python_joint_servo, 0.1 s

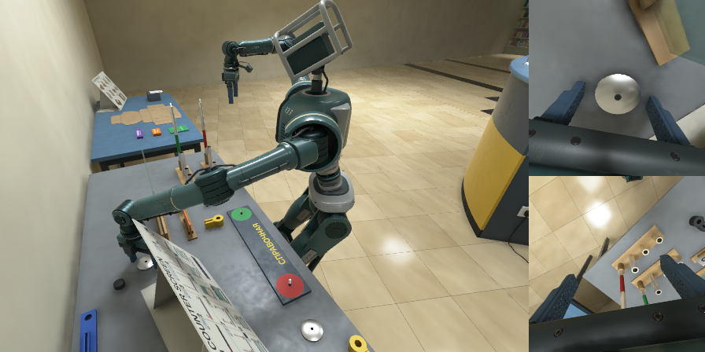R joints -18 131 36 107 -50 89 -144, 382 -291 382, 0 0 -100, 0 100 0, 110. L joints 81 37 -112 46 -75 66 -95, 578 385 15, -1 0 -100, -98 22 1, 82. Torso joints 393. Base. Camera 128 958 721, 7 -85 -52, -100 -9 0
right.servo_j([-0.310, 2.284, 0.621, 1.873, -0.869, 1.548, -2.512])
right.gripper.move(0.110)
left.servo_j([1.419, 0.650, -1.949, 0.807, -1.316, 1.161, -1.663])
left.gripper.move(0.082)
torso.move(0.393)
base.move(0.000, 0.000, 0.000)

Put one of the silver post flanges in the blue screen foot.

left.servo_j([1.419, 0.649, -1.949, 0.806, -1.316, 1.161, -1.664])
left.gripper.move(0.042)
